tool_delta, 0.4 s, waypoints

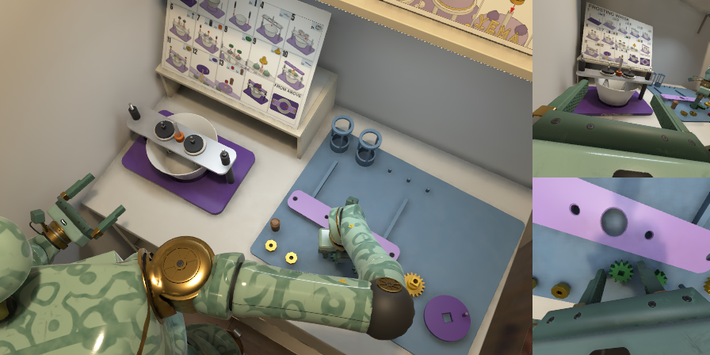R 131 1183 365, 0 100 0, 100 0 -5, 56. L -428 1046 476, 70 -4 72, 72 1 -70, 110. Base. Camera 2025, -4 90 44, 100 4 0

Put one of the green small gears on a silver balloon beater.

R500499497500500500473 L500500500 B500500500
